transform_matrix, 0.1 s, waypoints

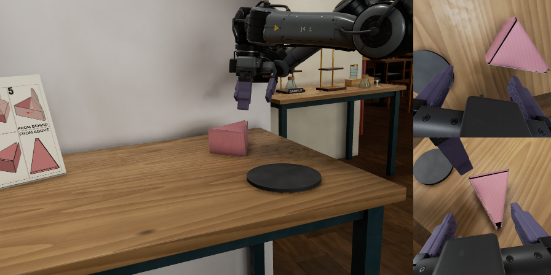R 584 -153 153, 7 70 -71, 100 -8 1, 94. L 560 -1 160, 10 3 -99, 25 -97 0, 94. Base. Camera 255 907 306, 41 -88 -24, -91 -41 -6
right matrix: 0.053 0.996 0.066 0.584 0.709 -0.084 0.701 -0.153 0.704 0.010 -0.710 0.153; gripper: 0.094
left matrix: 0.962 0.255 0.102 0.560 0.254 -0.967 0.026 -0.001 0.105 0.001 -0.994 0.160; gripper: 0.094
base: 0.000 0.000 0.000

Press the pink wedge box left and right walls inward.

right matrix: 0.054 0.997 0.049 0.582 0.708 -0.073 0.703 -0.153 0.704 -0.004 -0.710 0.154
left matrix: 0.961 0.255 0.104 0.559 0.254 -0.967 0.024 -0.002 0.106 0.004 -0.994 0.160
